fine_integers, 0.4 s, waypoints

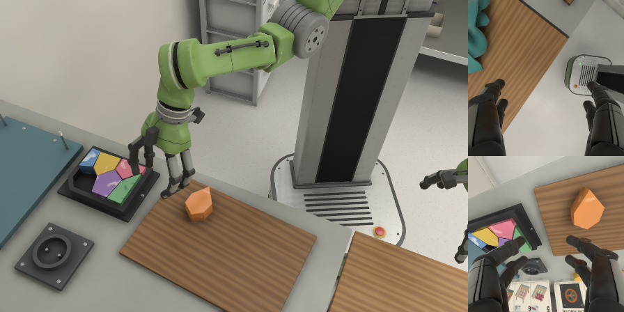R 371 -545 96, 23 -29 -93, 69 72 -5, 65, tips 19 -40 147, 18 40 147, -18 41 147, -18 -40 147. L 512 -14 127, 1 -16 -99, -99 -10 1, 126, tips 18 74 147, 18 -74 147, -18 -74 147, -18 74 147. Base. Camera 919 -422 852, -62 3 -79, 6 100 0
37127,-54519,9595,10391,26080,-2650,6465,1896,-4038,14661,1842,4027,14665,-1842,4054,14704,-1842,-3978,14678,51188,-1440,12681,22427,-20250,1685,12610,1842,7402,14657,1842,-7410,14653,-1842,-7410,14653,-1842,7409,14653,0,0,0

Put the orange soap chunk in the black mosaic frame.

39763,-46761,7154,13287,28223,-82,6496,1894,-4015,14660,1842,3996,14667,-1842,4026,14705,-1842,-3999,14680,51270,-1604,12656,22427,-20252,1703,12610,1842,7402,14656,1842,-7410,14652,-1842,-7410,14652,-1842,7410,14652,1,10,4
